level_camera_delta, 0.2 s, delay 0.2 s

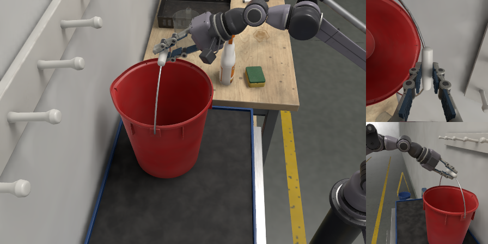R -52 551 709, -85 52 11, -51 -86 6, 19. Camera 956, -1 75 66, 100 1 0

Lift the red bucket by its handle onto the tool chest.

R500496500500500500481
